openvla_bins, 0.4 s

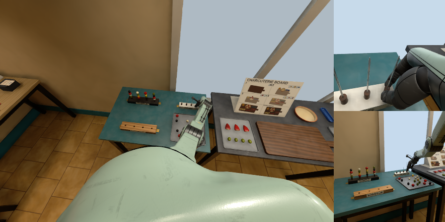R 276 -58 1097, -28 31 91, 67 -62 42, 1, tips 19 41 149, 22 70 150, 8 52 90, -13 48 80. Base. Camera 927, 0 -56 -83

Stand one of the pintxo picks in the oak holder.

128 118 114 128 128 128 1 130 136 125 129 120 125 128 127 125 128 128 124 128 128 128
